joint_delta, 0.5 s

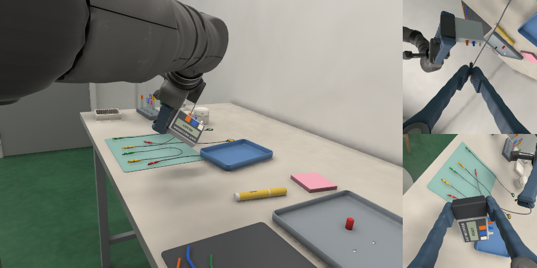R joints 74 39 -85 106 -87 58 -116, 463 30 152, -12 74 -66, 47 63 62, 58. L joints 38 54 -46 95 -57 62 112, 538 142 189, 14 -97 -17, 84 21 -51, 4. Camera 411 -622 320, 19 93 -31, 98 -19 5

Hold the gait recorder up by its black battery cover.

R472468530424601585270491 L504473478532477430551496
